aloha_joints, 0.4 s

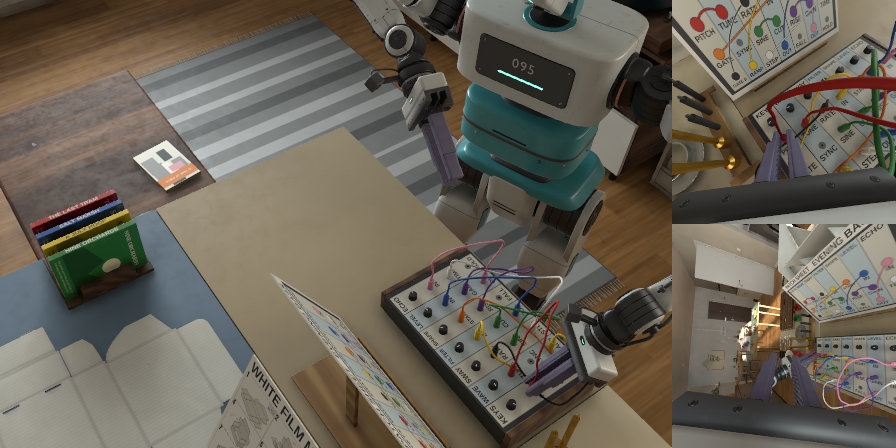R joints 139 38 -122 123 -104 15 -39, 472 41 419, 49 75 -45, -25 -38 -89, 26. L joints 73 67 -88 94 96 -48 -28, 537 308 88, 34 -38 -86, -75 -66 -1, 11. Torso joints 382. Base. Camera 1320 452 1325, -53 -41 -75, -62 79 0
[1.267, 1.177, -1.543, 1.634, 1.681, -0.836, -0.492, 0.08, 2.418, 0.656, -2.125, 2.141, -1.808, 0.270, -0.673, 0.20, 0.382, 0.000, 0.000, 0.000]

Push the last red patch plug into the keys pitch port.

[1.256, 1.169, -1.547, 1.623, 1.683, -0.830, -0.499, 0.00, 2.418, 0.655, -2.126, 2.139, -1.805, 0.269, -0.675, 0.20, 0.382, 0.000, 0.000, 0.000]
